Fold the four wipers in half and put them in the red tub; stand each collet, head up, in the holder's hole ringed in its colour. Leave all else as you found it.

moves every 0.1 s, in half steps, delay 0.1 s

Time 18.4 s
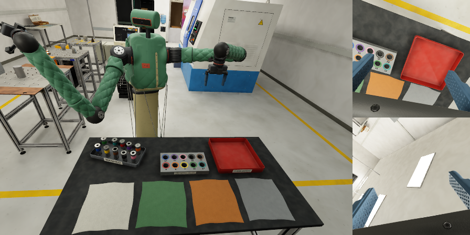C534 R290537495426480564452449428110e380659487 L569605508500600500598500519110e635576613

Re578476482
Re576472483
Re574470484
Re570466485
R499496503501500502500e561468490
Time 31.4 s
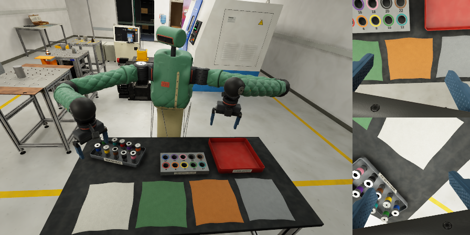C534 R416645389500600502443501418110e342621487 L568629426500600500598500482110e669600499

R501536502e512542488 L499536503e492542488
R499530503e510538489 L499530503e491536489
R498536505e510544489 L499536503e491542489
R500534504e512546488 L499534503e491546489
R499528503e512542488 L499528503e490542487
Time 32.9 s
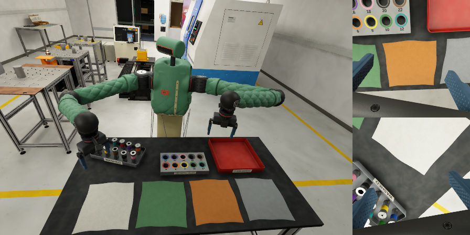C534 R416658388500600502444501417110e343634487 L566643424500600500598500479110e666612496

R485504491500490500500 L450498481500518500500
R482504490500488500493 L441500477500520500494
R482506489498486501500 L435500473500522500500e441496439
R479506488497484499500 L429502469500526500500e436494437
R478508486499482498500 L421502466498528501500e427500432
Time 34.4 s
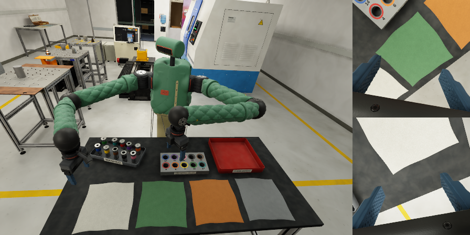C534 R399672374499600501489501401082e344637486 L501653394500600500554500416087e612612454

R488522488499486498497 L424528469498526501497e409522465
R488524488498486501500 L428530472498524501500e411524468
R491526491498486501496 L430534473498524501497e412528472
R493524490500488500500 L436534475498522501500e419528478
R494524492500490500497 L436534476500520500496e416528479
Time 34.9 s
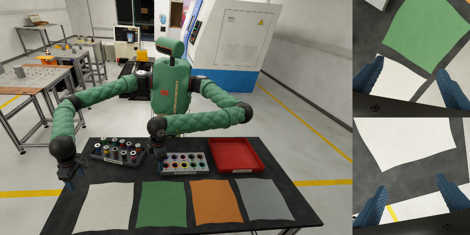C534 R396678371500600500501500400075e344640486 L483661386500600500535500406081e592617447

R494524492498492501500 L442534478500518500500e419528482
R495526494498492501496 L444538479498516501500e425530486
R498528496500494500500 L449540480498514501500e426532488
R500528496500494500497 L450538483498514501494e427532490
R500526496 L453540484498512501500e430532492
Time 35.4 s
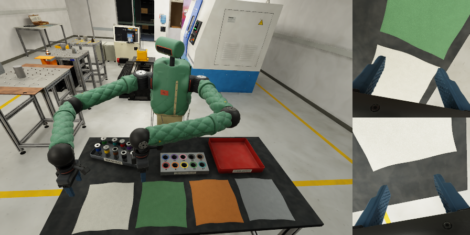C534 R394686368500600500508500400065e345642485 L468672379500600500521500402071e576622444

R501528497500498500500 L456544485500510500497
R504528498500498500500 L461542487500510500500
R506530499500498500496 L464542488498508501497
R507532501 L466546489498506501500
R507532501 L468546493
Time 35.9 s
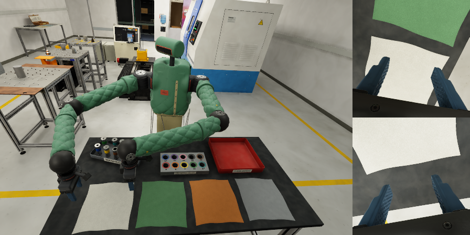C534 R395696367500600501510501401061e346646485 L455685374501600500511500401065e564629442

R507534501 L474546492
R510534502498500501497 L478546495498502501495e451532503
R511532504 L483546497e458532504
R511528504 L487548500e454534501
R511526504e519520485 L488552503e460542503
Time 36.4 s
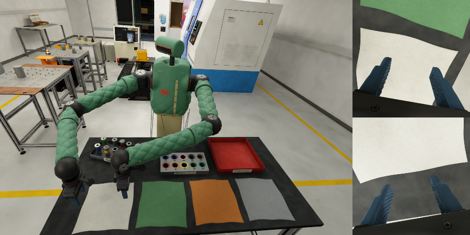C534 R396705367500600500510500401058e347651485 L450697372500600500510500400060e556635442

R510520502 L491546500501500502497e460536503
R511518504 L494542501e465536505
R510520507 L495540504
R508512503 L495530504
R505508502 L497522503
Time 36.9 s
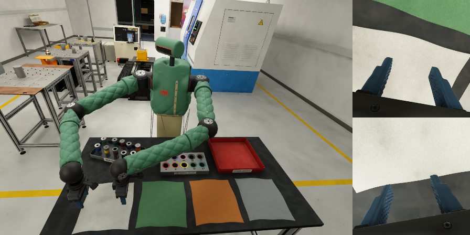C534 R398711367500600500511500401058e347653485 L447709372500600500510501400057e553642443

R503504503 L501512502
hold
R503496503
L502496504
hold
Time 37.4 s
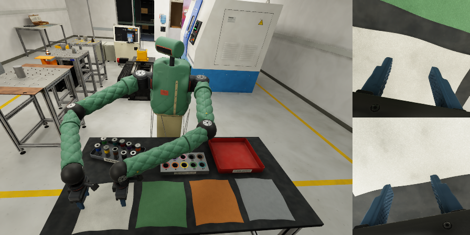C534 R399712367500600500510500401058e348653485 L447712372500600500510500400057e553643443

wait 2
R504494500 L503496501
R506492499 L504496500
hold
R503496503
hold
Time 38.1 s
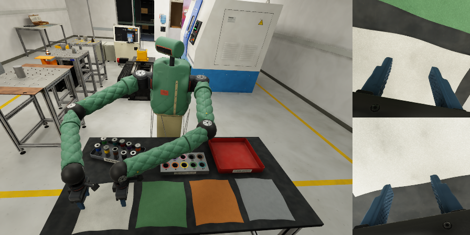C534 R399712367500600500510500401058e348653484 L447712372500600500510500400057e553643443

L502498504
R501500502 L502502504
R502506504 L502506504
R503514505 L502514504
R503520505 L503520505
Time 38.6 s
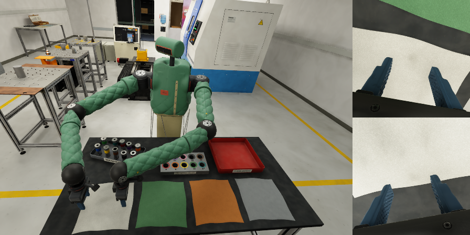C534 R399715368500600500510500401058e348654484 L447715372500600500510500400057e553644443

R503524505 L503524505499498498500
R503526505 L503524505
R503524505500502500500 L503524505
R502520504 L504520505e478518506
R502516504500500500500 L503516505
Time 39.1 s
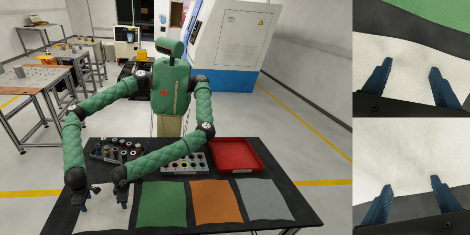C534 R399721368500600500510500400058e348657485 L447721373501600500511500401057e553647443

R502514504 L502512504
R502510504 L502510504
R502506504 L503508503
R502502504500500500497
R502504504 L502502504500500500497
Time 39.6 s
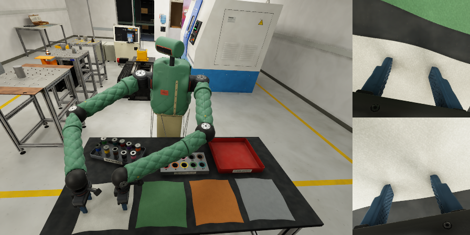C534 R399724368500600500510500401056e348659485 L447724373501600500511500401057e552649444

L502502504500500500496
hold
L503502501500500500503
hold
hold
R501504502500500500492 L503502503500500500492
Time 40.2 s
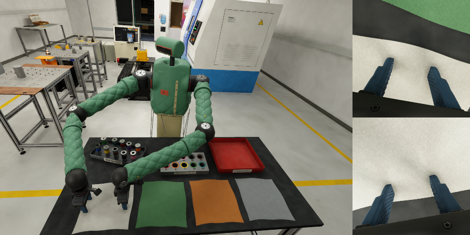C534 R399724369500600500510500401055e349659485 L447724373501600500511500401056e552649444

hold
hold
L503502503500500500490
R502504504500500500494 L503502501500500500494
L503502501500500500503
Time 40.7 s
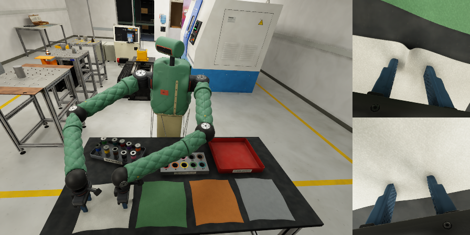C534 R399724368500600500510500401043e348659485 L447724374501600500511500401041e552649444

hold
R501504502500500500493 L502502504498500501493
hold
hold
L503502501
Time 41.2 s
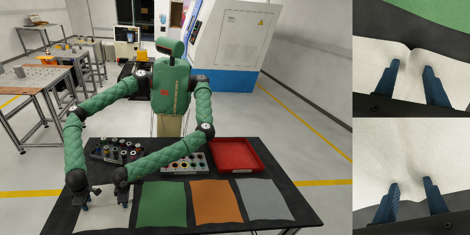C534 R399724369500600500510500401036e349659485 L447724374500600499511499401037e552649444

R503504501500500500495 L503502501500500500495
hold
hold
R502504504500500500490 L503502501500500500490
R502504504500500500490 L503502501500500500490
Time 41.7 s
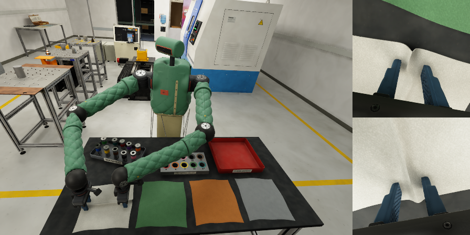C534 R399724368500600500510500401024e349659485 L447724374501600500511500401023e552649444

R502504504500500500503 L503502501500500500503
hold
R502504504500500500493 L503502503498500501493
hold
L503502503500500500493
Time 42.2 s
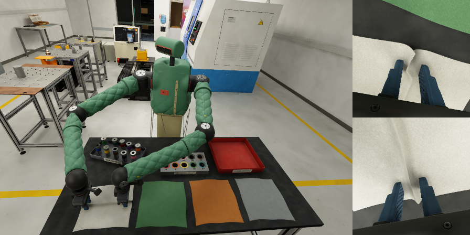C534 R399724369500600500510500401019e348659485 L447724374500600499510499401019e552649444

L503502501
hold
R501504502500500500495 L503502501500500500495
hold
L503502501500500500493
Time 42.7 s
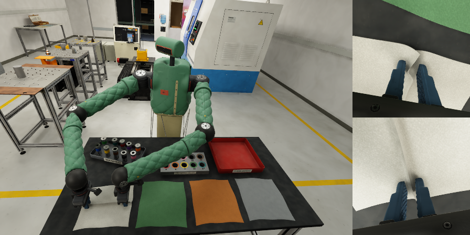C534 R399724369500600500510500401014e348659485 L447724373501600500510500401014e552649444

L503502503500500500493
R503504501500502500493 L503502503500500500496
hold
R502504504500500500494 L503502503500500500493
hold
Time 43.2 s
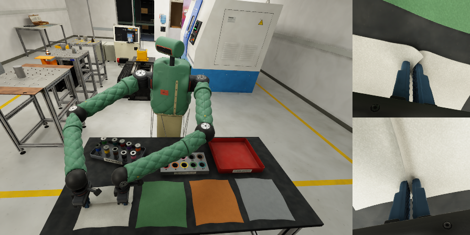C534 R399724368500600500510500400002e349659485 L447724374501600500511500401007e552649444

hold
hold
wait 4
R502498504 L503496501
R502490504 L503490501
R502482504 L503482503
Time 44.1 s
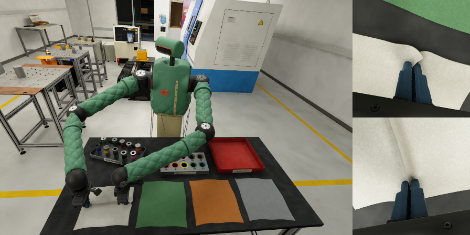C534 R399723368500600500510500400002e348659485 L447724373501600500511500401002e552649444

R502472504e511488486 L503472503
R502464504e511486486 L503466503
R501458502 L503462503
R501456502 L503458503
R501452502 L503454501e481484502
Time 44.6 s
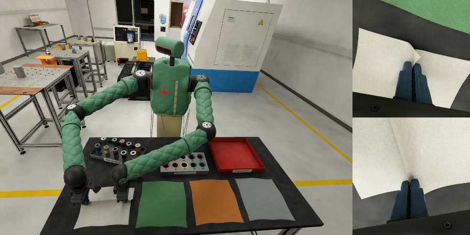C534 R399716369500600500510500400002e347654485 L447717373500600500511500401002e554645443

R501446502 L503450501e480480500
R501442502 L503446503501500502500e485484500
R501442502 L504444505e487486501
R503440503 L505442502500502500500
R510440507 L509444505
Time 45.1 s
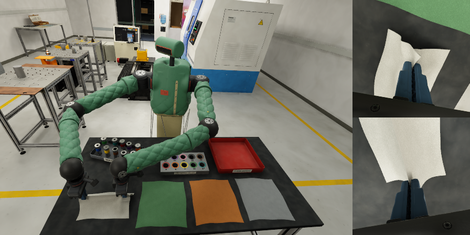C534 R399703369500600500510500400002e346648485 L447703373499600500510500401002e555637442

R516440510 L514444507
R522440514500502500500 L519440509500502500500
R525444515500504500500 L525444511500504500500
R527452516500504500500 L527452510500504500500e506484499
R530460517500504500500 L529458511500504500500e506484499
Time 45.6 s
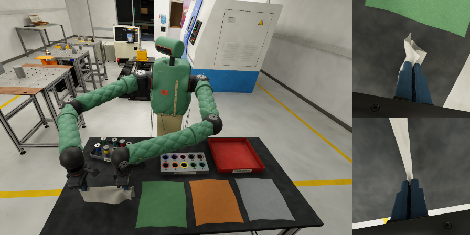C534 R403688371500600500508500400002e346644485 L451690375500600500508500400002e561630442

R533468520502506499500 L532464512500504500500
R539470522500508500500e515494484 L536468512500506500500
R544472524500508500500e515492484 L542470509500508500500
R547472525500508500500 L546472510500510500500
R545478526500510500500 L546476510500510500500
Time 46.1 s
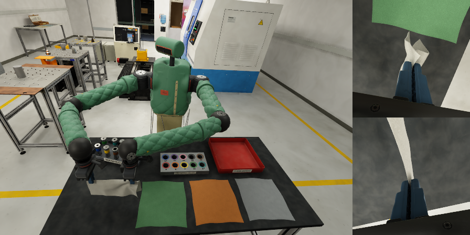C534 R414680377500600500501500400002e346641484 L462681378500600499501499400002e572626443

R544482524500510500500 L546480510502510499500
R541486523500508500500 L544486509502510499500
R539490522502508499500 L541490508500510500500e518502501
R533492520502508499500 L536492506500508500500
R530494517500508500500 L532492507500506500500
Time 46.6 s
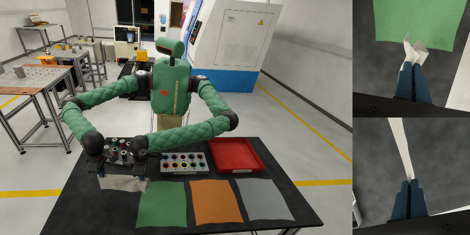C534 R424677383501600501493501400002e348641483 L472678379500600500493500400002e582624444

R524498513 L528496507500506500500
R518496511500504500500 L521496503
R510496507 L512496503
hold
R501496502
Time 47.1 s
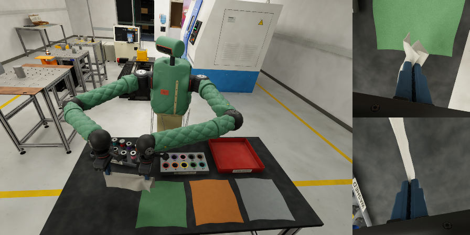C534 R427678385501600500490500400002e348642482 L476677380499600500490500400002e586625445

hold
hold
hold
hold
hold
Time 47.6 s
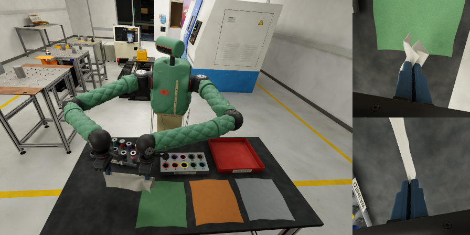C534 R428678385501600500490501400002e348641482 L476677380500600500490500400002e586625445

hold
hold
hold
hold
B500500503
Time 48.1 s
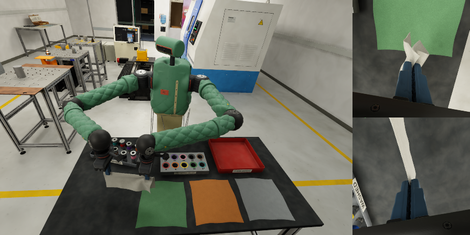C534 R427678385501600500490501400002e348641482 L476677380500600500490500400002e586625445

B500500514
B500500530
B500500546
B500500559
B500500565
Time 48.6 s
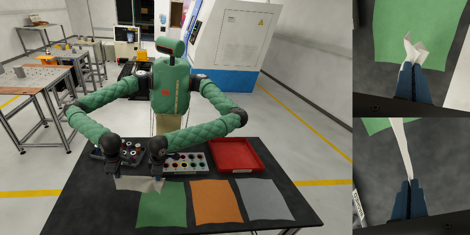C534 R455678377501600501503501400002e364641464 L503678379500600500503500400002e605625457

B500500570
B500500568
B500500560
B500500550
B500500535
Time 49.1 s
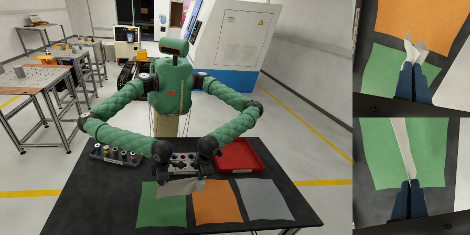C534 R501677373500600501523501403002e396641437 L549677384499600500523500403002e633625483

B500501518
hold
hold
hold
hold
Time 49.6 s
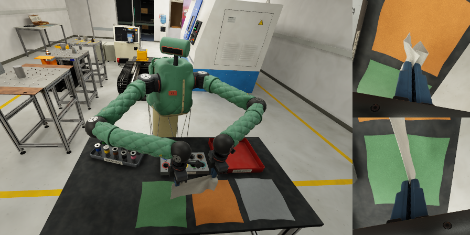C534 R512678373501600501528501404002e402641434 L558677387500600500528500404002e637625488

hold
B500500500
L502496504
R503496505 L504496505
R511498510 L511498510
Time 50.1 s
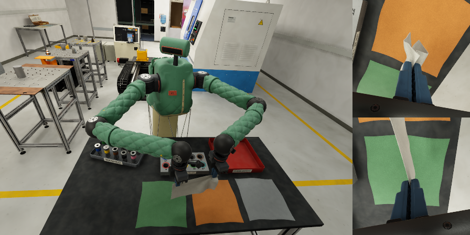C534 R512678373501600501528501404002e402641434 L559677387500600500528500404002e637625488

R522498519500502500500 L523498516500502500500
R533498524 L534498522
R543498531500502500500 L545498526500502500500
R552498538500502500500 L554500530500504500500
R559498541498504501500 L561500536e536506525
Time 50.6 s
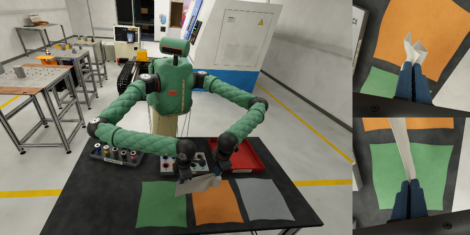C534 R520678379501600501526501403002e407643433 L566678391500600499526499404002e645626494

R568500548498504501500 L570500543500504500500
R575500554500506500500e562508482 L578500546500504500500
R576500555e567508483 L578502546502506499500
R575500554500504500500e569510484 L578502546
R575500554500504500500e570512485 L577502544500504500500
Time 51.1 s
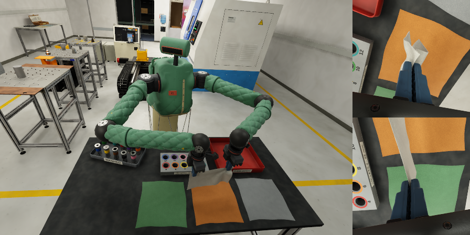C534 R538679391501600500522500403002e420644429 L585679402500600500522500402002e660626507

R577500553500506500500e575510485 L577500544500506500500
R577500553500506500500e576510487 L578498546
R573500553500504500500e570508490 L576500546502504499500
R573500554500504500500 L578500546500506500500
R573500553500504500500 L575502543500506500500
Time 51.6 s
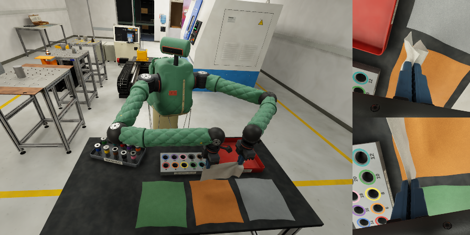C534 R558680405500600500518500402002e436645427 L605680414500600500518500402002e674627524

R575502554500504500500 L575502545e533506549
R574502550500506500500e578508497 L575500543501504497500
R573502553500506500500e551504501 L575498545501506497500e531508549
R572496551e578502502 L573498544500506500500e529514548
R571504553498504501500 L571506544500504500500e528518551
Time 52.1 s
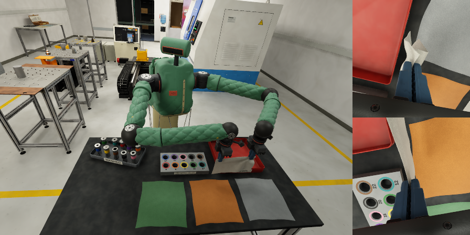C534 R577680419500600500513500401002e454645426 L625681426500600500513500401002e684628541

R570500552500506500500e553504504 L571498540500504500500e524508546
R563498546e576506507 L563498537502504499500
R553502539500504500500e572516509 L553500533502504499500
R544500533e561514509 L546496527499504498500
R531498525500502500500 L534498522
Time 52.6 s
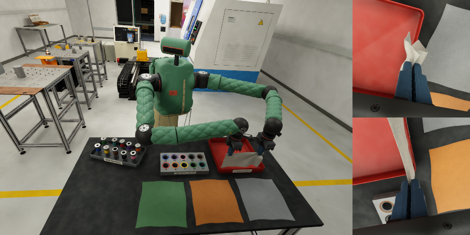C534 R595682431500600500509500400002e470646428 L643682435499600500509500400002e690628554

R523498520500502500500 L525498517500502500500
R515498513 L517498512
hold
R499496503
hold
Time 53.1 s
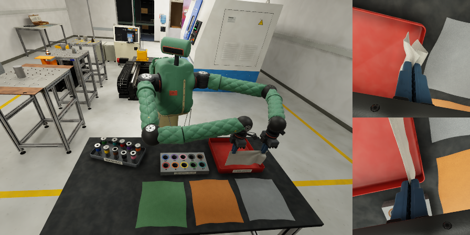C534 R600682435500600500508500400002e475647429 L648682439499600500508500400002e691629558

hold
hold
hold
R495498503 L496494502
hold
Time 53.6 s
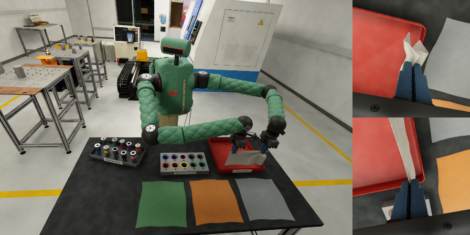C534 R600682435500600500508500400002e475647429 L648682439499600500508500400002e691629558

L496496500
R496496500
hold
R496496502
hold
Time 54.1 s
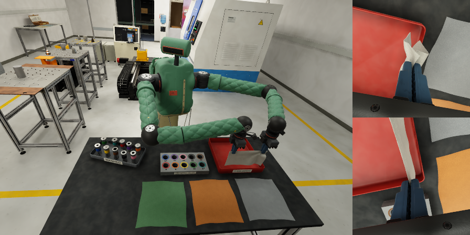C534 R599682435500600500508500400002e474647429 L648682438499600500508500400002e691629558

hold
hold
hold
R497502503 L497502503
R496510506 L497508508
R494518511 L496516511499500498500
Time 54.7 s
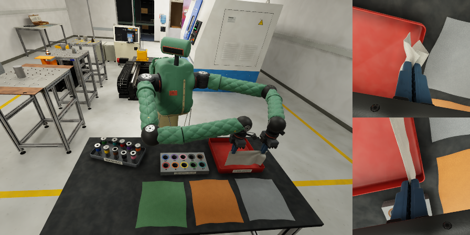C534 R599683435500600500508500400002e474647429 L648683439499600500508500400002e691629558

R495522513 L495520513
R495528518497500499500 L495528518497502499500
R494532520496500500500 L495532522497502497500
R495536527496500500500 L495534527495500498500
R493536528496502500500 L495534528495500498500e505512515
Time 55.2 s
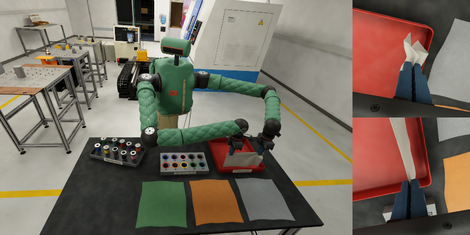C534 R598693440500600497508497400002e473652429 L647692444501600497508497400002e693633563

R493536532493500499500e502518504 L494536531494500501500
R493532532491500500500 L495532533493500499500
R494530536491500500500 L494530536491500500500
R493532538488500499500 L495530537488500499500
R493526538487500500500 L496526539487500500500
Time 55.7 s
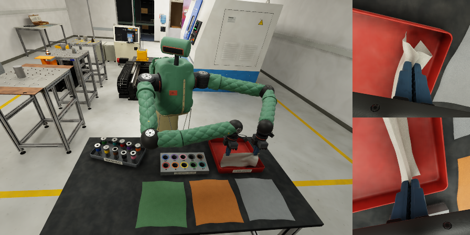C534 R597701448501599490508490401002e473656430 L646701452501599490508490401002e695635573

R494526540485500500500 L495526542486500498500
R496524544484500499500 L496524544484500499500
R494524545484500499500 L496524544484500499500
R494520545487500500500 L496522544484500499500
R495520542487500500500 L496520544486500498500
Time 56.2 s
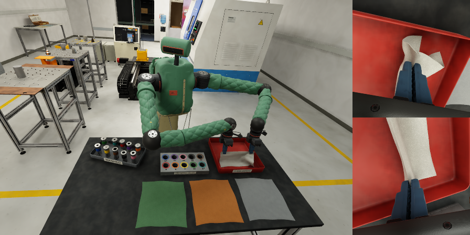C534 R596708459502597476508476403002e476658431 L645708463502597476508476403002e698638589

R496520544487500500500 L496520544487500500500
R494520545487502500500 L497518546488500499500
R494516545488500499500 L497516546488500499500
R494516545491500500500e525504506 L496516544488500499500
R494516545491500500500e528508509 L496516544491502500500
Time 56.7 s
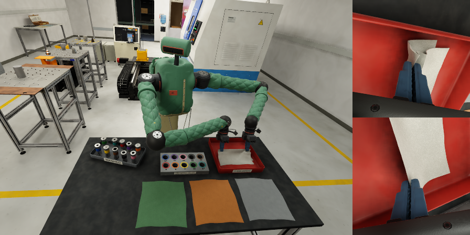C534 R595714470503594466507466406002e481660433 L644714474503594466507465406002e698639604

R494514545491500500500e528508509 L497514546491500500500
R494512545491500500500e529512511 L496512544493500499500
R493508538e529508511 L496510539493500499500
R494510536494500501500e528486505 L495506533495500498500
R494506531e531464501 L496506530496500500500
